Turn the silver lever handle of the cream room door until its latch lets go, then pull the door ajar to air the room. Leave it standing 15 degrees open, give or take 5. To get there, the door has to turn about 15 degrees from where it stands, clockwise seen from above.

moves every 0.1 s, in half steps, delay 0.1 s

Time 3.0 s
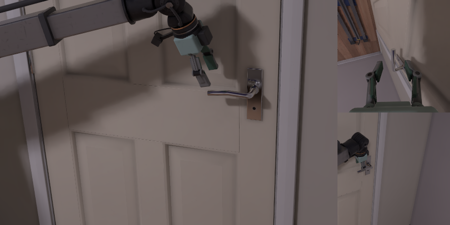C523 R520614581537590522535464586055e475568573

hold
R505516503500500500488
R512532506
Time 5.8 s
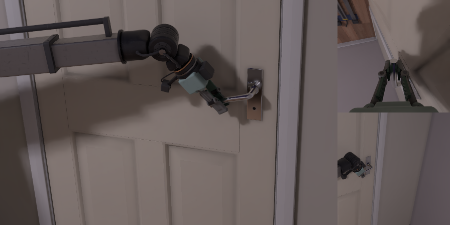C523 R529637584563576512525465590014e469594580

R517528494480498455500
R517526494480498457500
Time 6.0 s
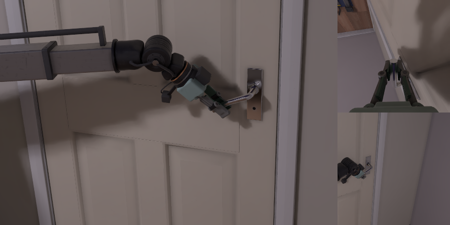C523 R530639584573568508521467592014e465600582

R517522494481498461500
R513518495483498469500
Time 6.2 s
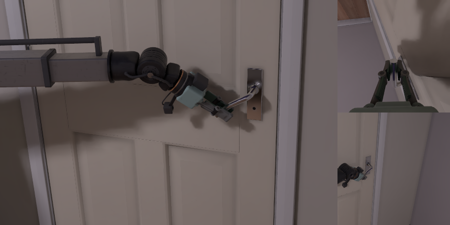C523 R531641583579561505518469593014e461607583

R506512492487500480500
R497506486
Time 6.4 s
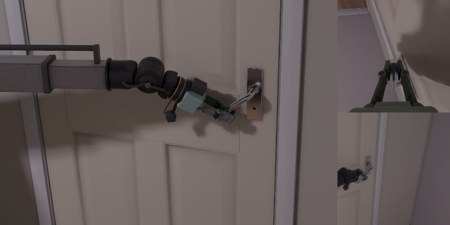C523 R533643583586551503514471595014e459612584

R486502474497504503500
R475498463499508513500
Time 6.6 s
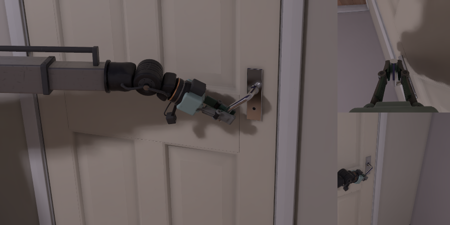C523 R532643582587550502514471595014e458614584

R463492453505510523500
R454484449511510532500
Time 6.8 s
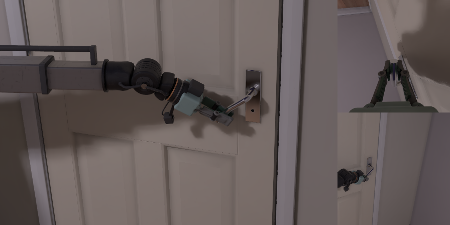C523 R531643580586551501517471594014e457613582

R449480446515510538500
R446478445517510539500
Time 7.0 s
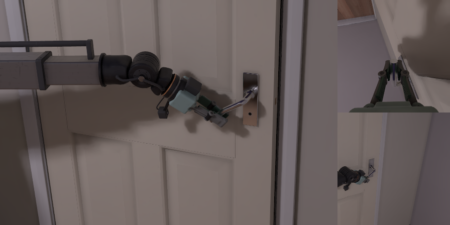C523 R527641576581559500523469592014e457608579

R447476446520508541500
R447474446520508541500
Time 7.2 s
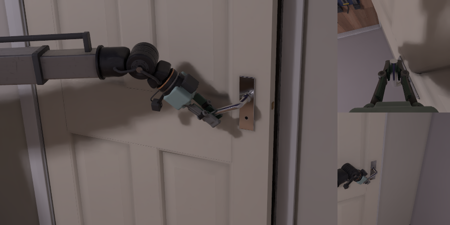C523 R521638570572570500532466588014e456602575

R449474446521508538500
R449474448521508536500
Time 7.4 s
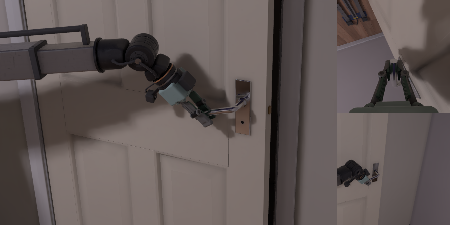C523 R518637567565576502538465586014e457596570

R454478449517508531500
R456484452514506524500
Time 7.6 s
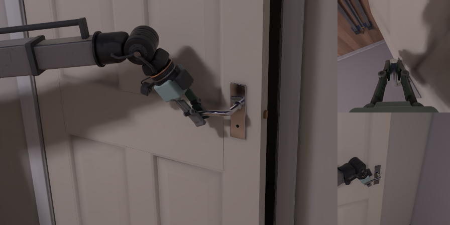C523 R513634561555583505547464581014e457590565

R464490459510504516500
R469494464507502511500
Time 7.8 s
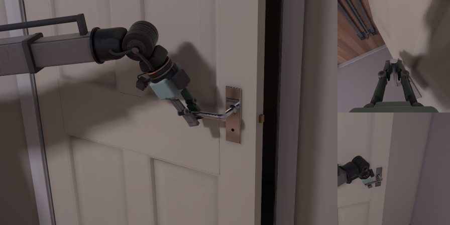C523 R509632557550587507552464577014e457587560

R478496474504500509500
R486496483504498507500
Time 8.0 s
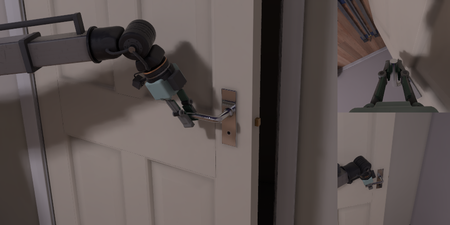C523 R507632554547588507555464575014e456586557

R492498492503496505500
R497498495503494505500
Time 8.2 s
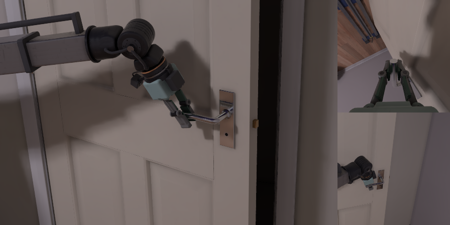C523 R505631553546589508557464574014e456585556

R498498498503494505500
R500498498503494505500
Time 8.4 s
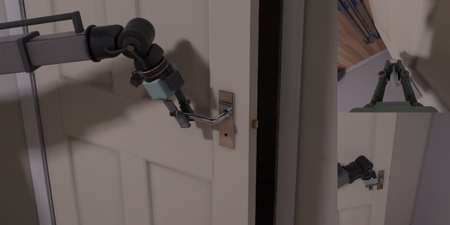C523 R505631553545589509557464574014e456584555

R500498500503494505500
R500498500
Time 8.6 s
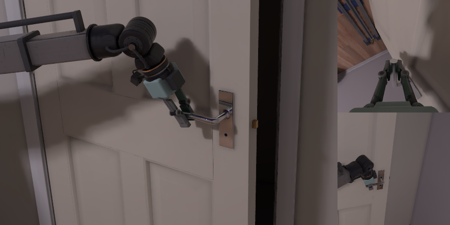C523 R505631553543590509558464573014e457584555

R500498500503494503500
hold
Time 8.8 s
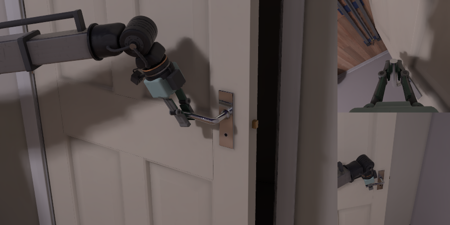C523 R505630553542590510558464573014e457583554

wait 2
R500500500502494500530
hold
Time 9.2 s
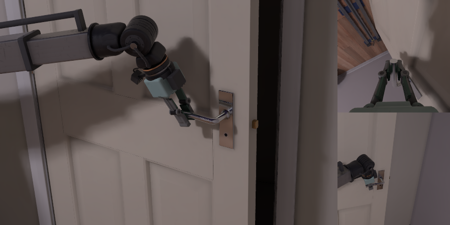C523 R505630553542590510558465573014e458583554

hold
hold
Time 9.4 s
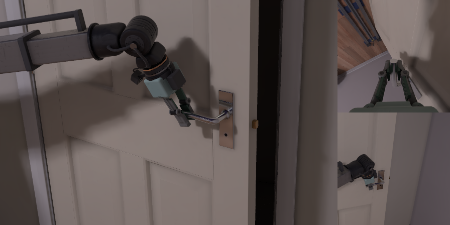C523 R505630553542590511558464573017e458583554

hold
hold
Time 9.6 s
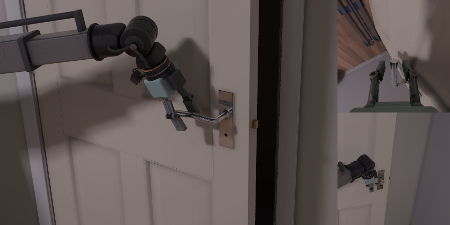C523 R505630553542590512557464574044e458583553

R496494499
R491480496
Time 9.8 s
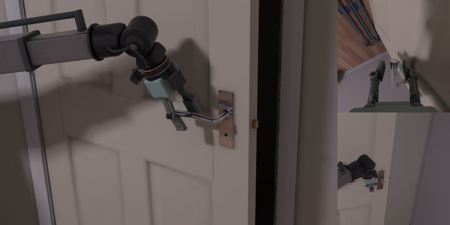C523 R505630553542590512556464574044e458583553

R477458491
R465434483
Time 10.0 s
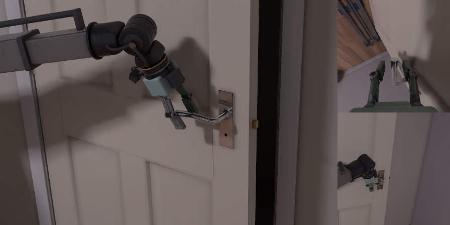C523 R504628552542590512556464574044e457582553

R451418474500500500540
R441414464500500500540
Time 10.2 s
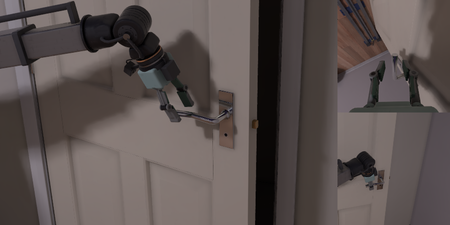C523 R502624551542590512556464574044e455578552

R436422453500500500540
R431436442500500500540
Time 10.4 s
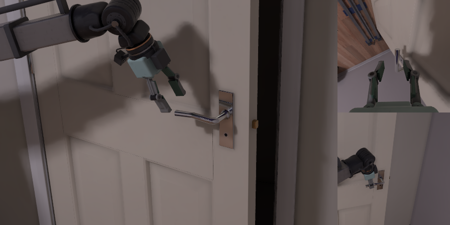C523 R495615548542590512556464574057e450571550

R439454440500500500528
R452472449
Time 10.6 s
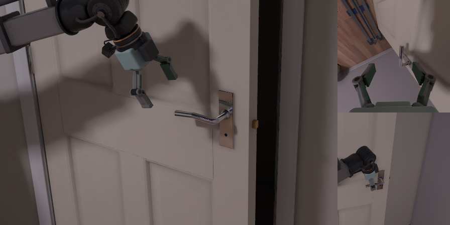C523 R491610544542590512556464574089e445566546

R470488466
R485496481
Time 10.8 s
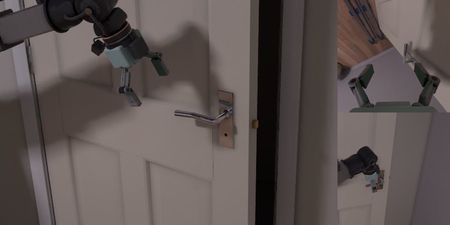C523 R485607538542590512556464574096e440563542

hold
hold
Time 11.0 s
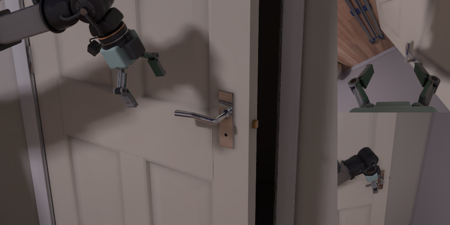C523 R484607537542590512556464574096e439563540

hold
hold
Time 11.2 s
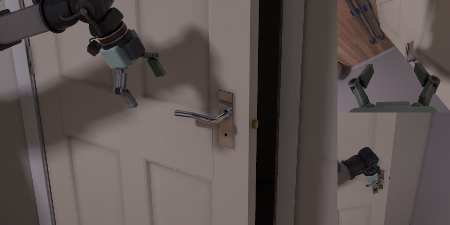C523 R484607537542590512556464574096e439563539

hold
hold
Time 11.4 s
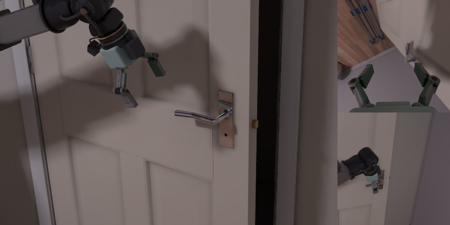C523 R484607537542590512556464574096e439563539

hold
hold
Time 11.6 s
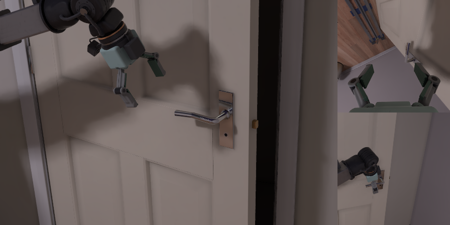C523 R484607537542590512556464574096e439563539

hold
hold
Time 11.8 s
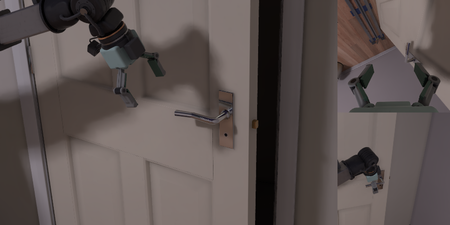C523 R484607537542590512556464574096e439563539

done
